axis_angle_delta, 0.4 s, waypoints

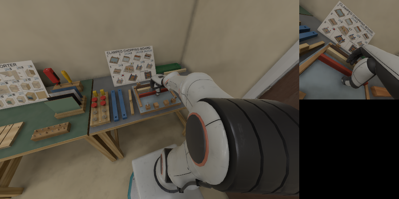R 564 -105 69, 25 -1 -97, 97 -1 25, 64, tips 21 24 177, 33 108 178, 9 110 178, -14 57 93, -31 56 84. Base. Head -19 47. Camera 16 130 595, 65 -22 -73, -33 -94 0

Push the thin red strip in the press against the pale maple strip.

position: -0.1 -0.1 0.1; rotation: -0.08 -0.99 0.12 3.4; gripper: 7.0; thumb: 0.0 -0.3 0.0; index: 0.0 0.4 0.0; middle: 0.0 0.2 0.0; ring: 0.0 0.0 0.0; little: 0.0 0.0 0.0
base: 0.0 0.0 0.0
